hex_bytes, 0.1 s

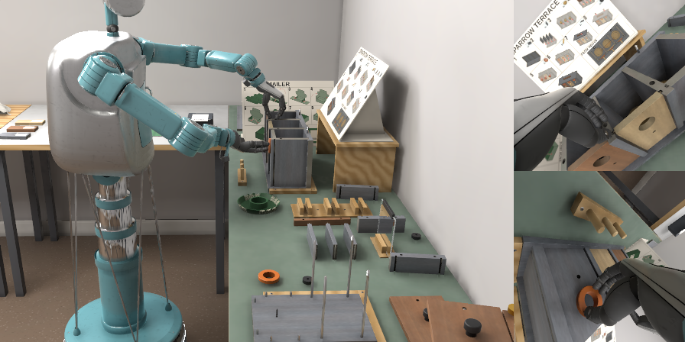R 39 641 1914, 100 0 5, -4 50 87, 34, tips 15 22 124, 24 70 125, 6 71 125. L 73 578 2098, 1 100 -1, -100 1 -4, 13, tips 15 -34 124, 24 -62 126, 7 -62 126. Base. Camera 788, 1 36 93, 100 -2 0

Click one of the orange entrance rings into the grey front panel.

800800800800800800A54800800800800800800800800800800800800800800800B8E8008008008008008007FC8117FF800800800
